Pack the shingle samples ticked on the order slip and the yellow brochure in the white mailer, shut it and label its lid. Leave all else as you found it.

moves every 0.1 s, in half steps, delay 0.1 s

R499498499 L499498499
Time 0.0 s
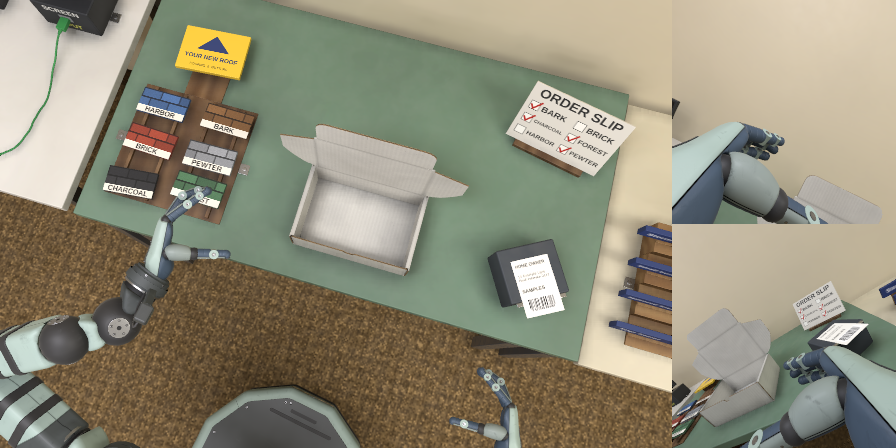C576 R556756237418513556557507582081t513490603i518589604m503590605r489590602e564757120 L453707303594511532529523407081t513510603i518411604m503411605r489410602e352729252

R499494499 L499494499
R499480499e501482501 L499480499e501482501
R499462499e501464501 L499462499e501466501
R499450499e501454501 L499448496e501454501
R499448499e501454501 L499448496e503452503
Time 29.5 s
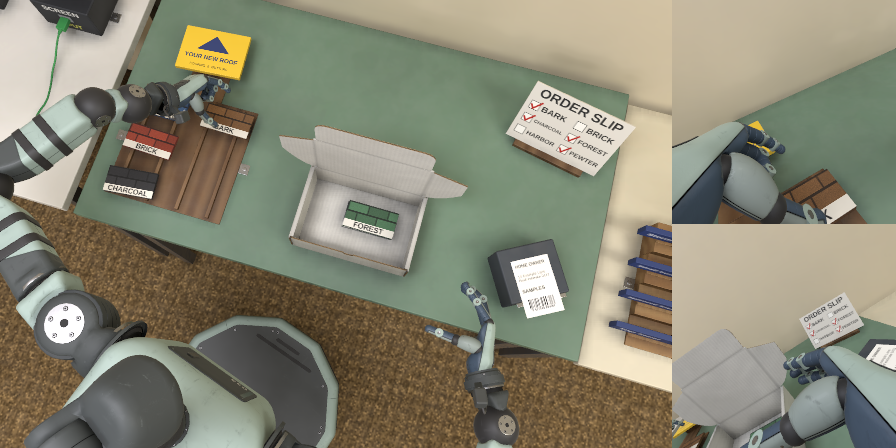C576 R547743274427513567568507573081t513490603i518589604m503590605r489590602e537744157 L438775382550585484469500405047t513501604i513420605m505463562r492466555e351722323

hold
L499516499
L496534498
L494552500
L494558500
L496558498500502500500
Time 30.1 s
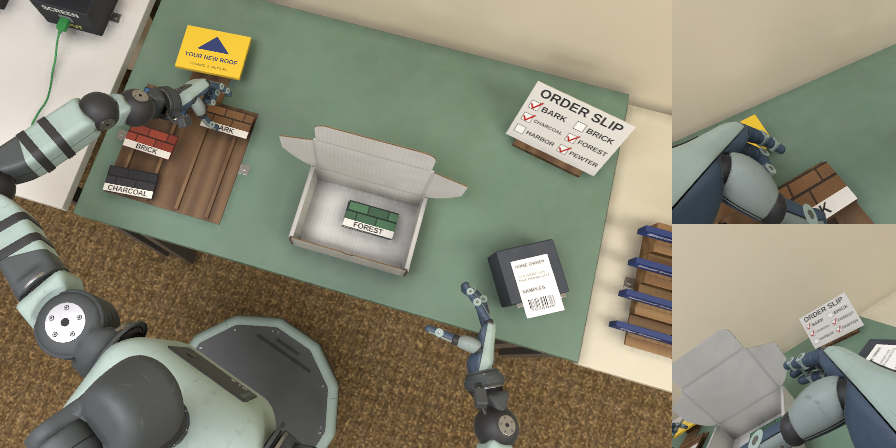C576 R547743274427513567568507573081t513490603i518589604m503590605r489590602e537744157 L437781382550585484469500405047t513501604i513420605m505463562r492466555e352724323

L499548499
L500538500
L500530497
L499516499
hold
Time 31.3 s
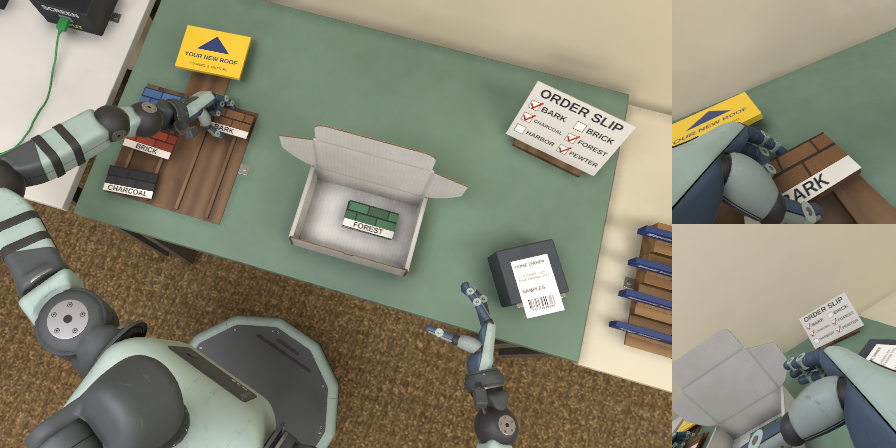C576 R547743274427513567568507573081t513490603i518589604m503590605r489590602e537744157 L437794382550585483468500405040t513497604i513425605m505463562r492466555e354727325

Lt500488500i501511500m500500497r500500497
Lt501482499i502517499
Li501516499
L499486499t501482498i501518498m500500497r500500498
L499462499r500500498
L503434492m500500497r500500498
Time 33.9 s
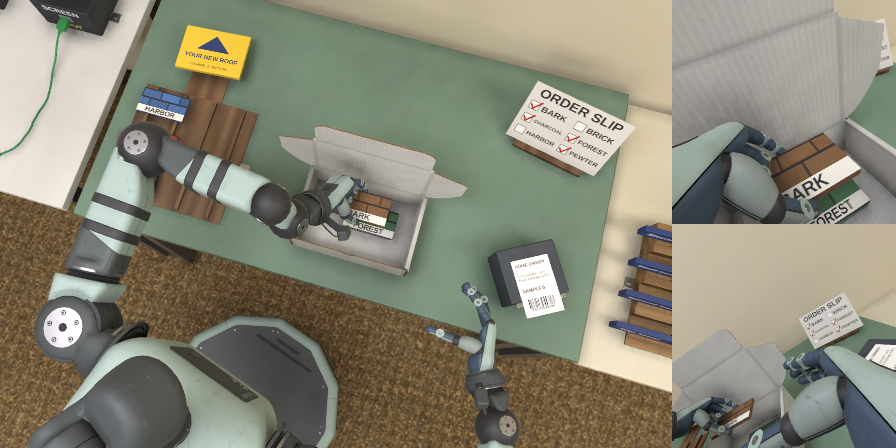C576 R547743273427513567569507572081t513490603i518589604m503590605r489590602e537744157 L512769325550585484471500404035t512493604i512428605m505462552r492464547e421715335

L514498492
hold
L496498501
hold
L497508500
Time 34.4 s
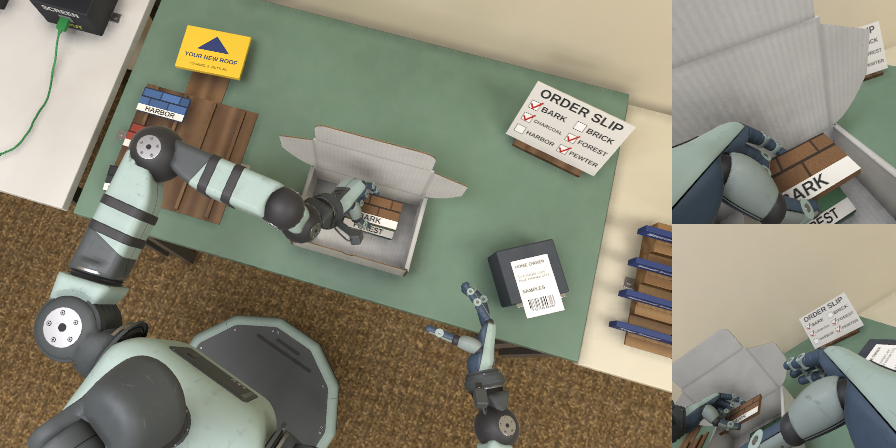C576 R547743273427513567568507573081t513490603i518589604m503590605r489590602e537744157 L515769324551585485471500404035t512493604i512428605m505462552r492464547e426714333

L497524500
L497546500
L499562501
L497572500e498548504
L497568500t502482498e497546503
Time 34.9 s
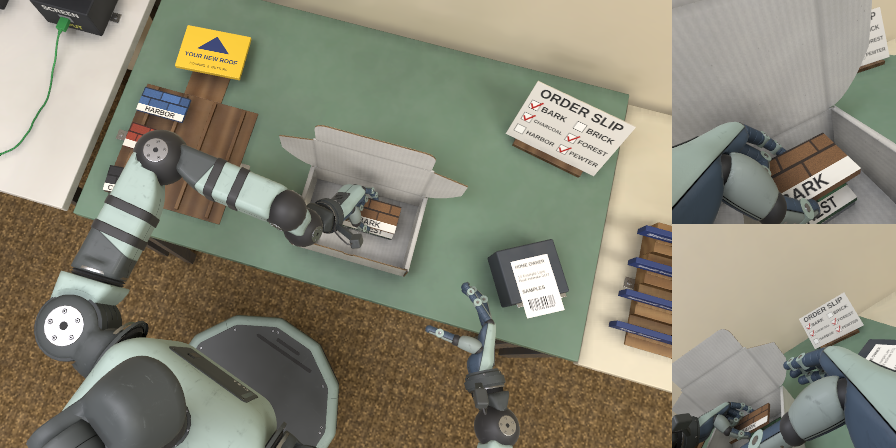C576 R547743273427513567569507572081t513490603i518589604m503590605r489590602e537744157 L515780324550585484471500404035t512493604i512428605m505462552r492464547e426719334

L497556500e497538500
L497540500
L497524500
hold
hold
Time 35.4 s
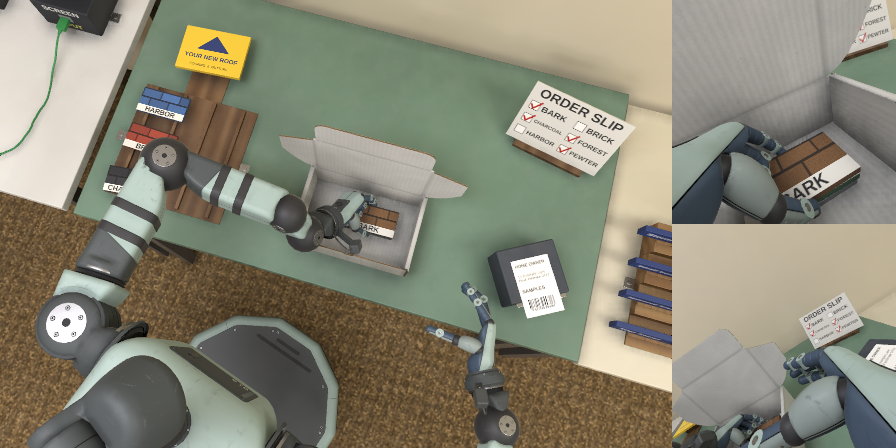C576 R547743273427513567568507573081t513490603i518589604m503590605r489590602e537744157 L515792324551585485471500404035t513493604i513428605m505462552r492464547e425728334

hold
Lt501487499i501513499
Lt500496500i500505500
Lt500501500i500499500
hold
Lt500501500
Lt500501500i500499500
Lt500503500i500498500
L497500500t500506500i500494500m500501503r500501502
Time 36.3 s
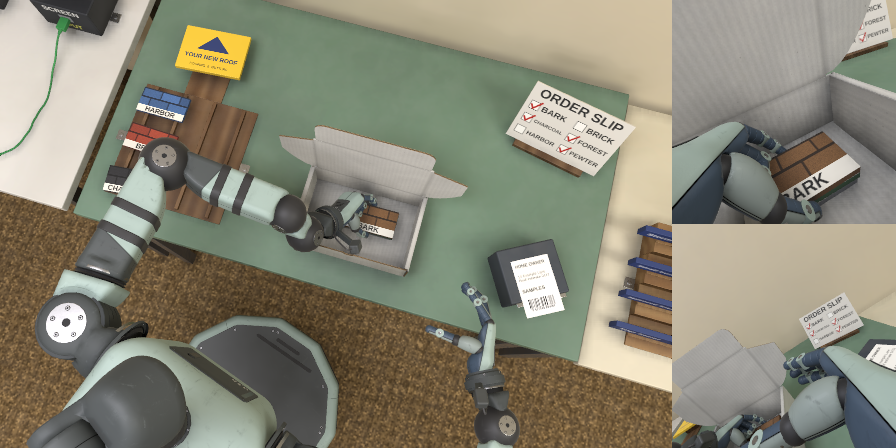C576 R547743273427513567568507573081t513490603i518589604m503590605r489590602e537744157 L515792324550585485471500404039t513495604i513426605m505462552r492464547e425728334

Lm500501506r500502505
Li500497500m500502506r500502506
L499494499m500501506r500501505
L499474499m500500504r500500504
L497448497m500499503
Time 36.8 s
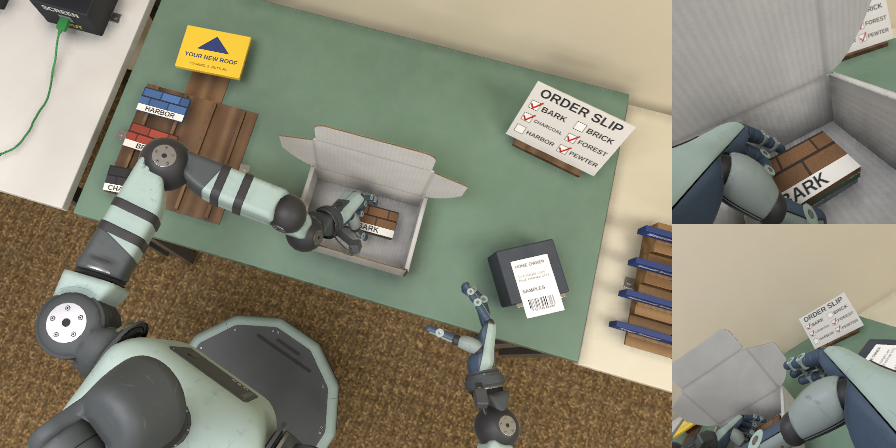C576 R547743273427513567568507573081t513490603i518589604m503590605r489590602e537744157 L515791324550585484471500404046t513501604i513420605m505464560r492466553e425728334

L494420500
L486404502e496450504
L457414509m500500501e463454510
L424438518e434468520
L403464527
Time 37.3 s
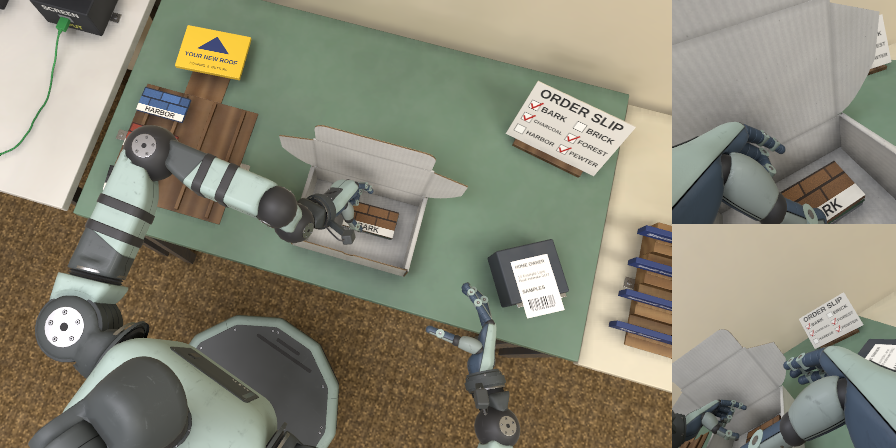C576 R547743273427512567568507573081t513490603i518589604m503590605r489590602e537744157 L512773325551585484471500404047t513501604i513420605m505463562r492466555e422717335

L393486528
L390496528
L391498526500500500500e377514502
L390498525
L389498523
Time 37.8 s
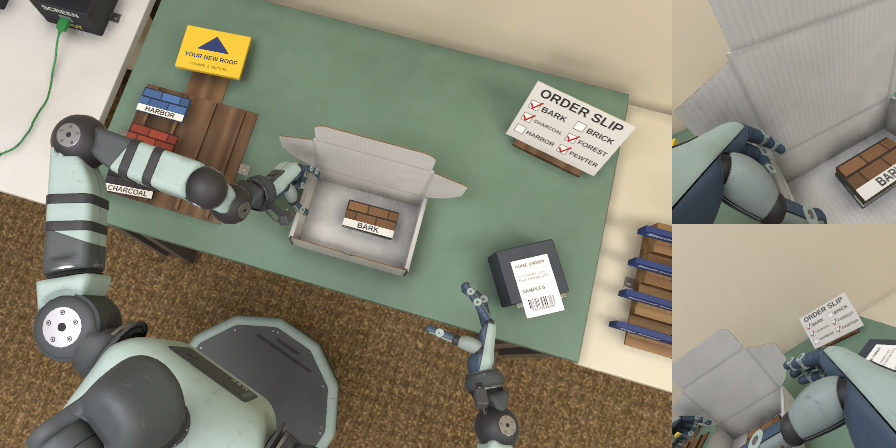C576 R547743273427513567568507573081t513490603i518589604m503590605r489590602e537743157 L485768333551585485471500404047t513501604i513420605m505463562r492466555e394716339

L389500521500498500500
L390502519
L387506516500498500500
L388508514500498500500
L389508512500496500500
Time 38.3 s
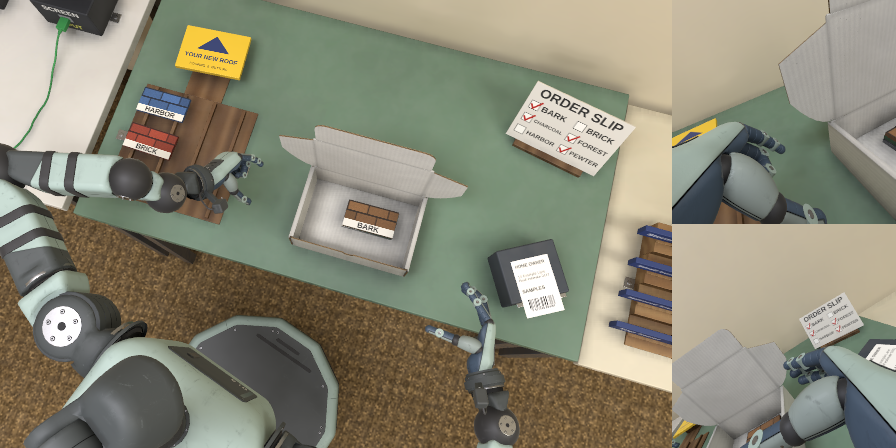C576 R547743273427513567568507573081t513490603i518589604m503590605r489590602e537743157 L454769339551585486472500404047t513501604i513420605m505463562r492466555e359719328

L388508511
L388508511500496500500
L388510511
L388510511501498499500
L388510511501496499500e454498385
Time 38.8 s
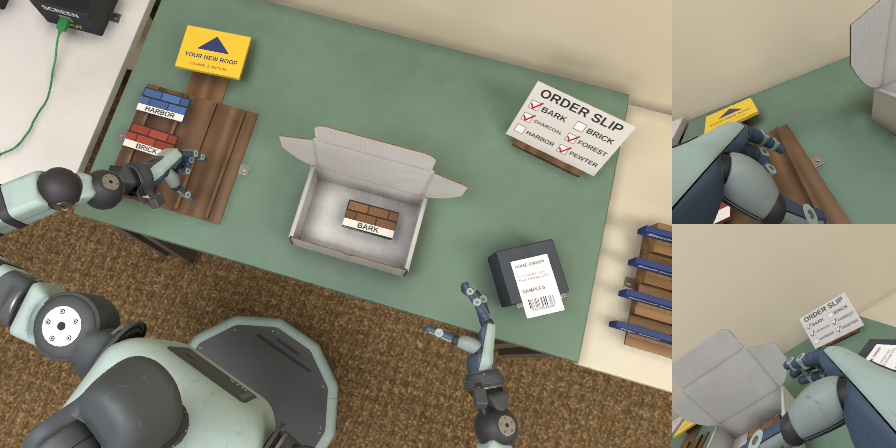C576 R546743273427513567568507573081t513490603i518589604m503590605r489590602e537743157 L425772342551585487475500403047t513501604i513420605m505463562r492466555e332722300

L388508511500496500500
L389508512500496500500
L391508511
L398508510500498500500
L419506506500498500500
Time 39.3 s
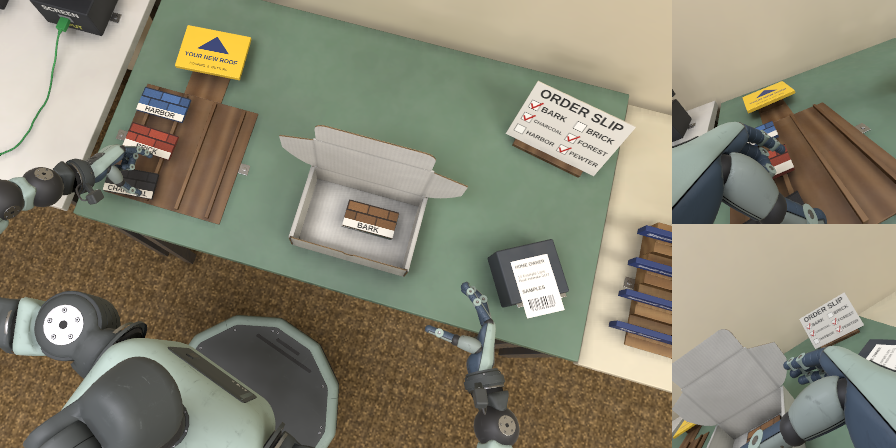C576 R547743273427513567568507573081t513490603i518589604m503590605r489590602e537743157 L399774345552585489478500402047t513501604i513420605m505463562r492466555e324722274

L442504505
L469502501500498500500
L489502500
hold
hold
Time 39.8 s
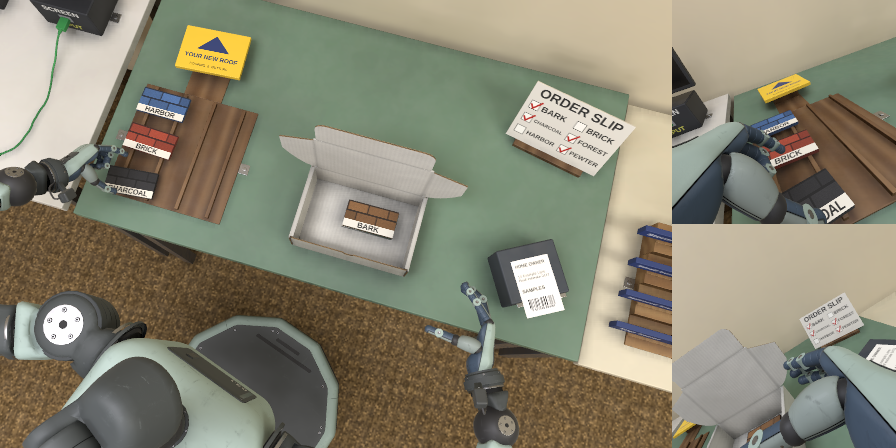C576 R546743273427513567568507573081t513490603i518589604m503590605r489590602e537743157 L386775347552584489479500402047t513501604i513420605m505463562r492466555e324722267

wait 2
L500516500
L497534500
L494550500
L493556501
L496554501
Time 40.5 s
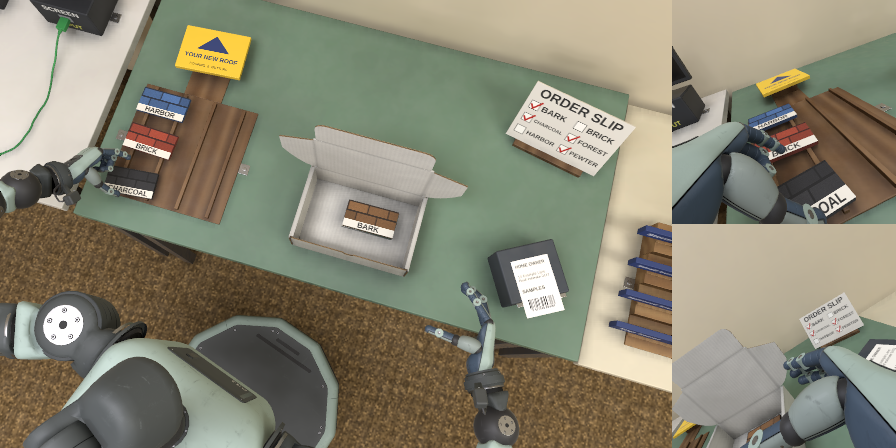C576 R546743273427513567568507573081t513490603i518589604m503590605r489590602e537743157 L386780347552585489479500402047t513501604i513420605m505463562r492466555e324723268

L497548500
L499538499
L500530500
L500516500
hold
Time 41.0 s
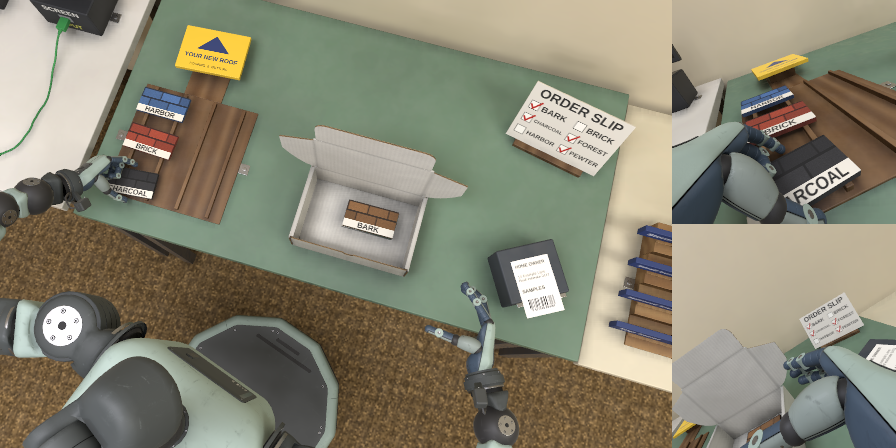C576 R546743273427513567568507573081t513490603i518589604m503590605r489590602e537743157 L385793347552585489479500402047t513501604i513420605m505463562r492466555e324726271

L499500499
hold
Lt500498500i500502500
Lt500495500i500505500
Lt500491500i500508500
Lt500489500i500510500
Lt500497500i500503500
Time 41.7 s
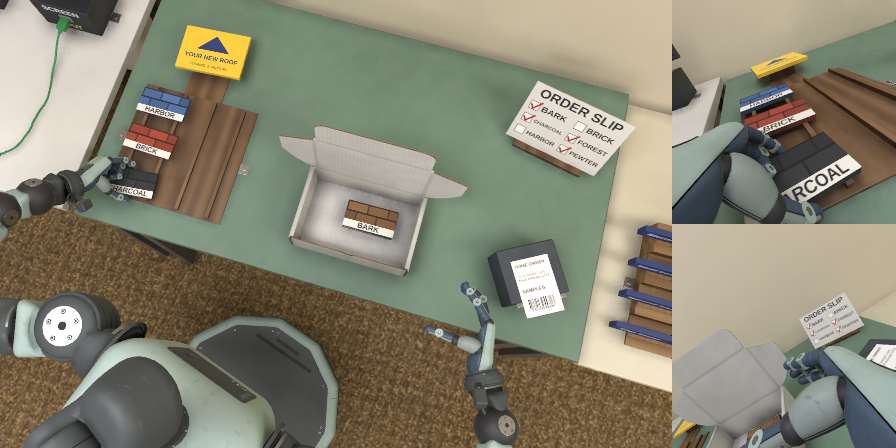C576 R546743273427513567568507573081t513490603i518589604m503590605r489590602e537743157 L385794347552585489479500402038t513495604i513426605m505463562r492466555e324726271

Lt500492500i501508500m500500498r500500499
Lt500486499i501515499m500500497r500500497
Lt500483499i501517499
L500494497t501482498i501519498m500500497
L500476497t501482498m500500497r500500498
L501452499r500500498
L513428499m500500497r500500498
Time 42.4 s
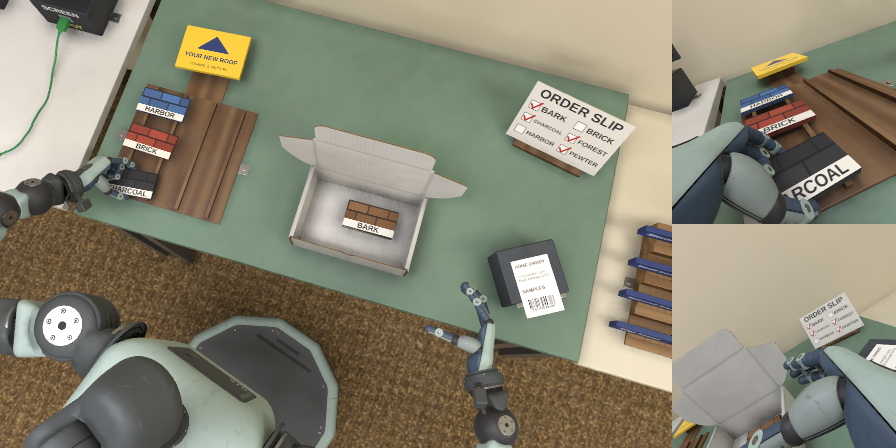C576 R546743274427513567568507573081t513490603i518589604m503590605r489590602e537743157 L385792347552585489480500402035t513493604i512428605m505463558r492466552e324725270

L530416497
L561434496499502501500m500500498r500500498
L591460495499504501500m500500498
L608476496500504500500
L609480498501504499500m500499498r500499498
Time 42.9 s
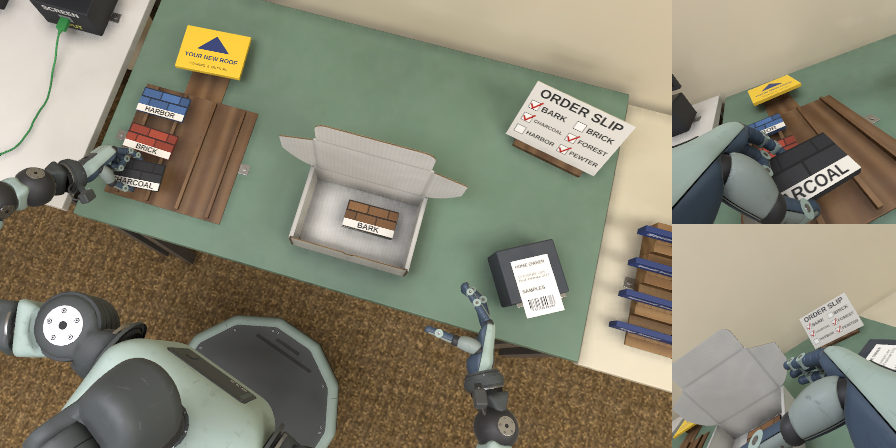C576 R546743273427513567569507573081t513490603i518589604m503590605r489590602e537743157 L397776346552585488478499402035t512493604i512428605m505463555r492466549e324722274

L608484496500504500500
L609484495500504500500
L611482493500504500500
L608482491
L606482479500504500500
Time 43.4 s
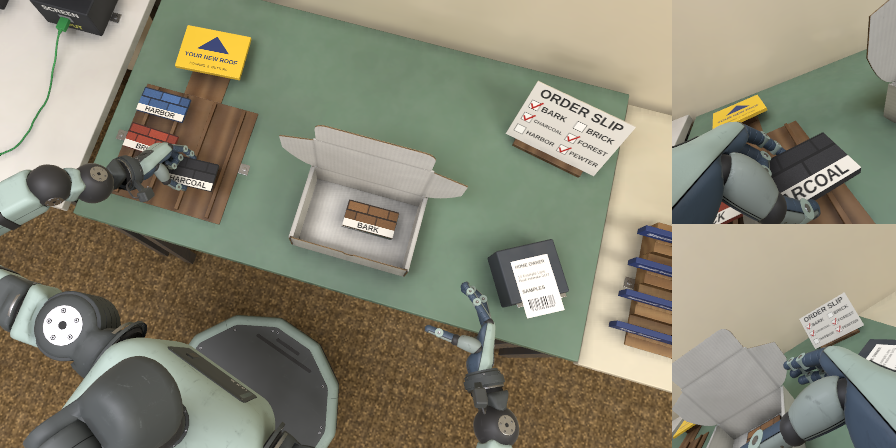C576 R546743274427513567569507572081t513490603i518589604m503590605r489590602e537743157 L426772345551585487475500403035t512493604i512428605m505462553r492465547e332722299

L602484466
L597482455500504500500
L594484446e609486595
L594488449500502500500e628484589
L600494455e648480581
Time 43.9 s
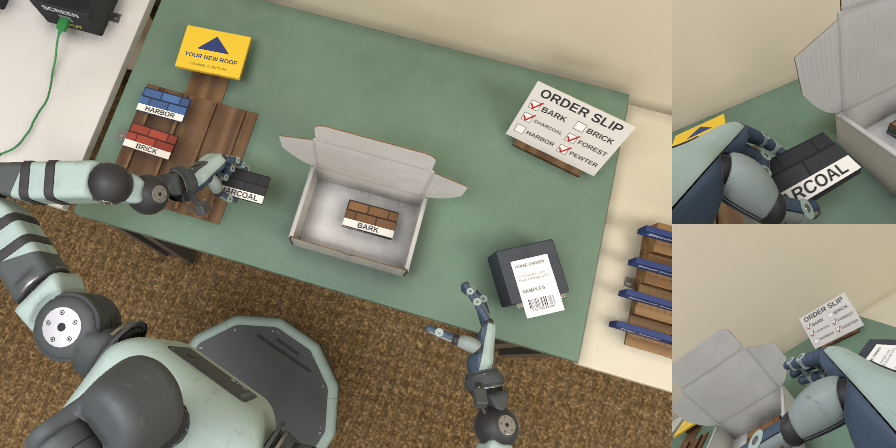C576 R547743274427513567569507572081t513490603i518589604m503590605r489590602e537744157 L452768336551585485472500404035t513493604i512428605m505462553r492465547e354719325

L606496468e653470560
L607500478e646462537
L608502482e638462520
L608502485e627466506
L607504489
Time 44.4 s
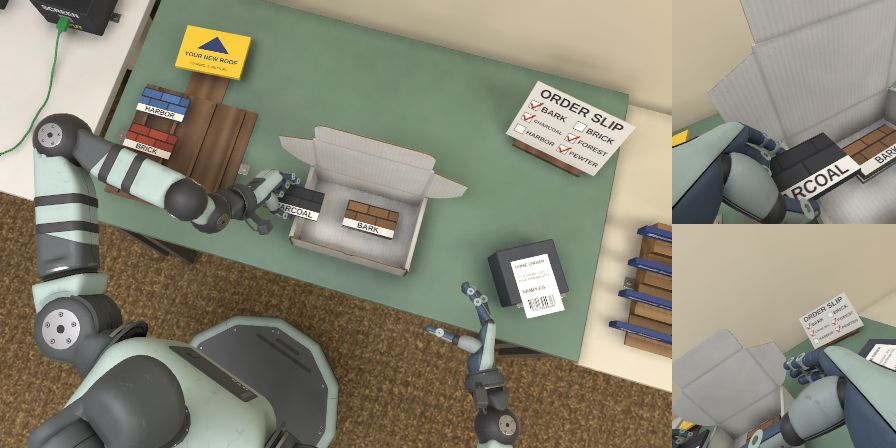C576 R547743274427513567569507572081t513490603i518589604m503590605r489590602e537744157 L477767328551585485471500404035t512493604i512428605m505462553r492465547e392712338

L607504489
L604504489
L598504489
L580502492
L554500494e549512485
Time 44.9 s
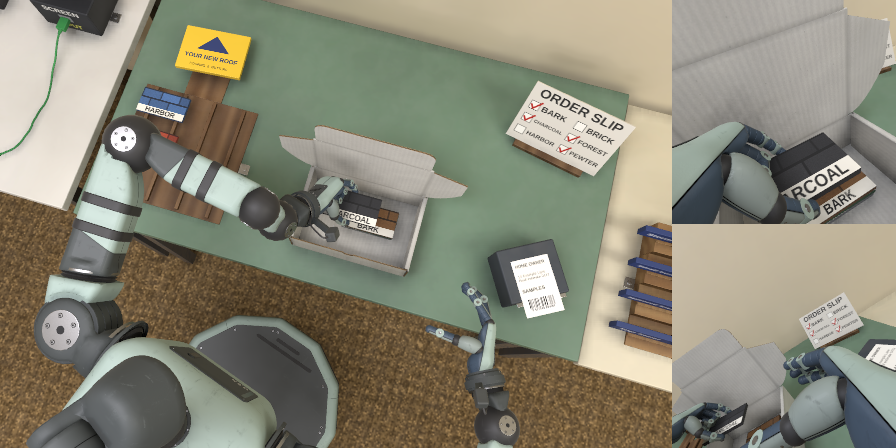C576 R547743273427513567569507572081t513490603i518589604m503590605r489590602e537744157 L508769325551585485471500404035t513493604i512428605m505462553r492465547e420709335

L527498497
hold
hold
hold
hold
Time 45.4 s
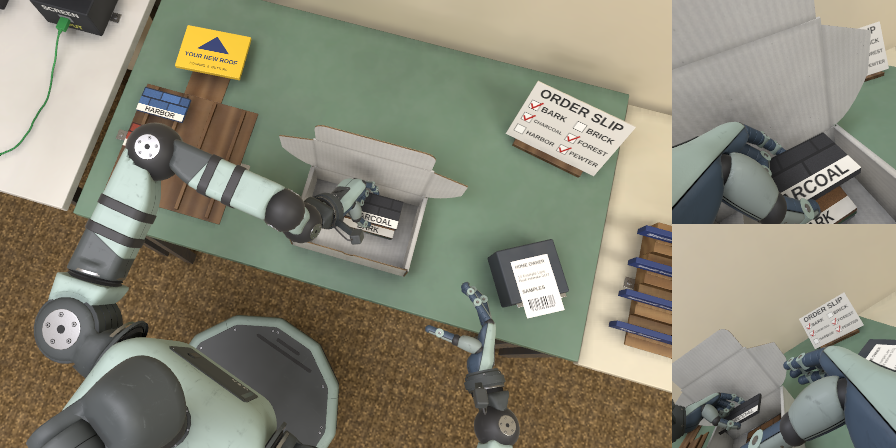C576 R547743273427513567568507573081t513490603i518589604m503590605r489590602e537743157 L515769324551585485471500404035t513493604i512428605m505462553r492465547e426710333

hold
hold
L494498500
hold
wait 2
L497522500
